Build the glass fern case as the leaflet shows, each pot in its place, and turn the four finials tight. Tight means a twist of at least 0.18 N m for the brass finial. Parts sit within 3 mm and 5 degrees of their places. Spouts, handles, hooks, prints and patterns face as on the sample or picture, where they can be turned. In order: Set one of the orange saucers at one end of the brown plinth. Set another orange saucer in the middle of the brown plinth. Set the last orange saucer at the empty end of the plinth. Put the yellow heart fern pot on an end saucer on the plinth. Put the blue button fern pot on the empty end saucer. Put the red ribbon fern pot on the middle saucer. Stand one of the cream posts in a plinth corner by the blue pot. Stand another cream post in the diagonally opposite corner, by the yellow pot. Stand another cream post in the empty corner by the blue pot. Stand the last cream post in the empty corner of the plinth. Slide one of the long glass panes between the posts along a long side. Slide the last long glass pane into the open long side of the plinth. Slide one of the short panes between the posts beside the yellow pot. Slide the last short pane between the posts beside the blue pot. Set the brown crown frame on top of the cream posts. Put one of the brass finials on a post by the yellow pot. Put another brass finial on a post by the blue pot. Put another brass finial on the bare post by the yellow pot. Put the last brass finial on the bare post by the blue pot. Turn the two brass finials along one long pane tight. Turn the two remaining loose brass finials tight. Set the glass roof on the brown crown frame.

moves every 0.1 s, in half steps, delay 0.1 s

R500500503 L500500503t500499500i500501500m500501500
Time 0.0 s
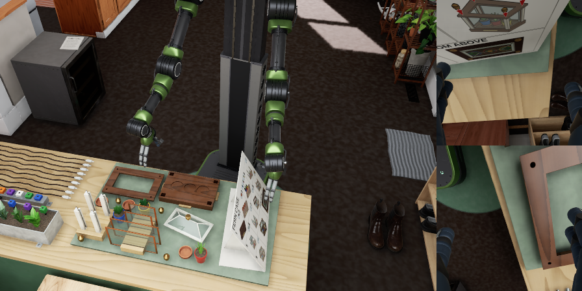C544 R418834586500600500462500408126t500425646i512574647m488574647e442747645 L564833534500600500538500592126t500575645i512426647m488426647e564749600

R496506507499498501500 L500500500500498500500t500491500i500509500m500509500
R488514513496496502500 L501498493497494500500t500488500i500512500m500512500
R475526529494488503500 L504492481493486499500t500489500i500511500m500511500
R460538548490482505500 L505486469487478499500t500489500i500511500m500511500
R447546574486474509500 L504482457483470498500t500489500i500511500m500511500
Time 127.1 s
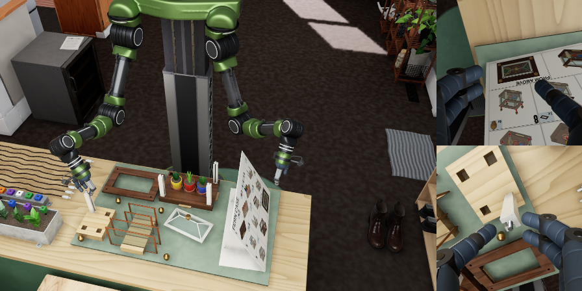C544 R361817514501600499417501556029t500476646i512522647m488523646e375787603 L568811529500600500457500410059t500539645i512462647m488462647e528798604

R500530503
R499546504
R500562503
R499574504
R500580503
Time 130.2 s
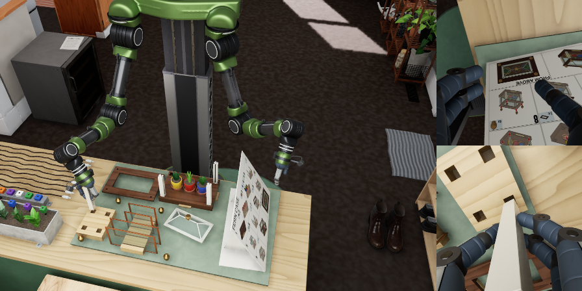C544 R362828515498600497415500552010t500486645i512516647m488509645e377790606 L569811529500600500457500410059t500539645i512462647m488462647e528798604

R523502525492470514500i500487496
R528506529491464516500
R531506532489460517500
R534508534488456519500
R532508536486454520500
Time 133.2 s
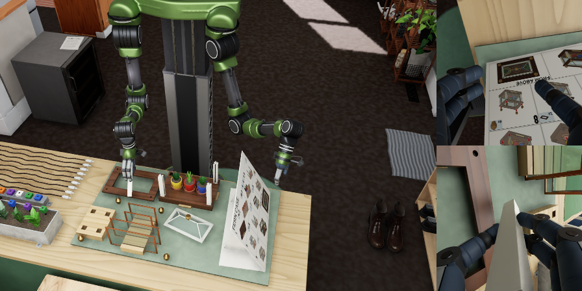C544 R400834548501574433491433426009t500486644i512516647m488509645e396806656 L569811529500600500457500410059t500539645i512462647m488462647e528798604

R526500525498452520500t500509497i500485494
R526500522499452518500
R526500522499452518500
R525500523501452520500
R526498522501452520500
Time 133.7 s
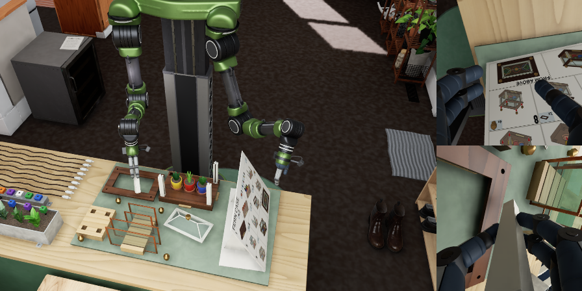C544 R405834552514574434525433430009t500486645i512516647m488509645e396806659 L569811529500600500457500410059t500539645i512462647m488462647e528798604

R526496522501452520500
R528496520501452520500
R528496520501450520500
R528496520501452520500
R526494519502452521500
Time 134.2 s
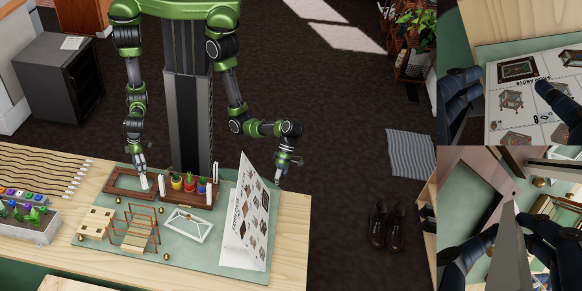C544 R411833556525577442556440443009t500486645i512516647m488509645e395806661 L569811529500600500457500410059t500539645i512462647m488462647e528798604

R526494519502452521500
R527494518503452520500
R527494518503452520500
R529494516503452520500
R529494516503452520500
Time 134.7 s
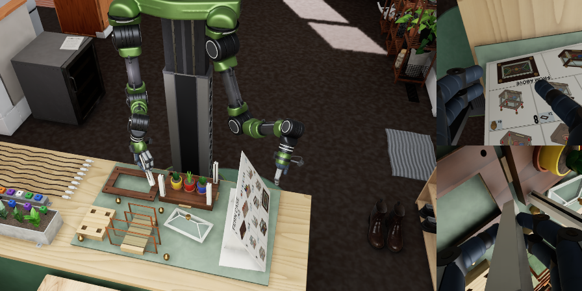C544 R417832560530582452578449463009t500486645i512516647m488509645e395806660 L569811529500600500457500410059t500539645i512462647m488462647e528798604

R529494516503452520500
R529494516503452520500
R529494516505452521500
R530494515505452521500
R530494515505454521500
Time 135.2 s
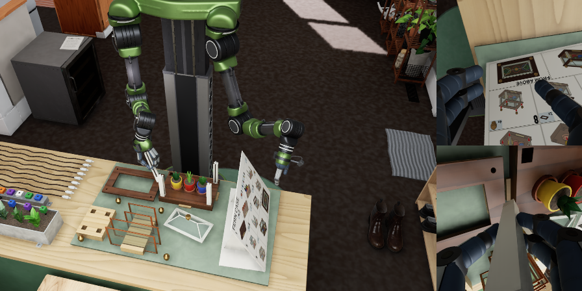C544 R423830563533588465592462491009t500486645i512516647m488509645e395806658 L569811529500600500457500410059t500539645i512462647m488462647e528798604

R529496513505454521500
R532496513505452521500
R532498513505452521500
R532498513505452521500i500485493m500501500
R531500510505454521500
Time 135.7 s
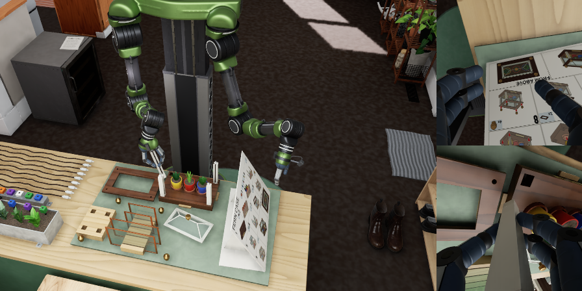C544 R430829566527594480594478525009t500486645i512516647m488509645e397806654 L569811529500600500457500410059t500539645i512462647m488462647e528798604

R531502510504454523500
R531504510505454521500
R533504512505452521500
R534504510505452521500
R533504512506452522500
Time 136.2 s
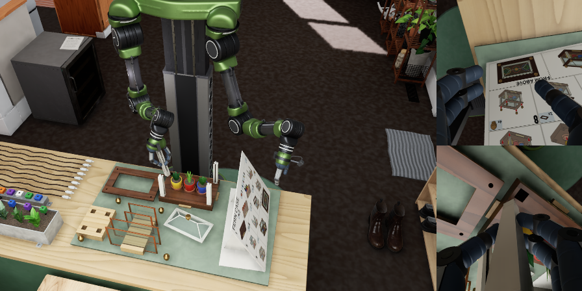C544 R437830568517598491584490554009t500486645i512516646m488510645e399806651 L569811529500600500457500410059t500539645i512462647m488462647e528798604

R533504509506454522500
R531504510505456521500
R530506509503460520500
R523506508503466517500
R516504507503474511500
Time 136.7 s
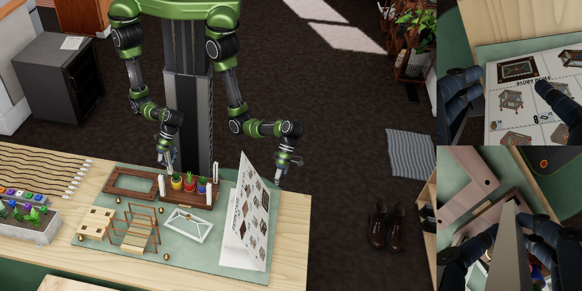C544 R443831569504600498564499577009t500486645i512516646m488510645e402806648 L569811529500600500457500410059t500539645i512462647m488462647e528798604

R510502504502484507500
hold
hold
hold
R499504504
